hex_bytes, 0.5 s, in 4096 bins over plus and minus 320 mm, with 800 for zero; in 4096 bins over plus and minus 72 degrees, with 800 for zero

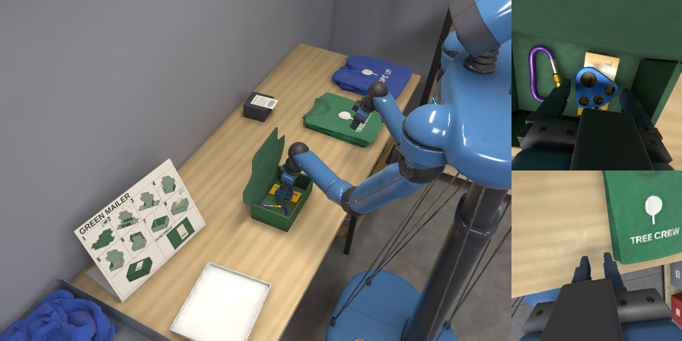R 423 1266 1592, -20 93 30, 47 -17 87, 26. L 130 1408 1342, -16 98 8, 45 0 89, 87. Base. Camera 2230, 0 70 72, 100 -1 0

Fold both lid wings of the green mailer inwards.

93C68981D93D8625B18BC84D7BD6527FC80280E135800800800
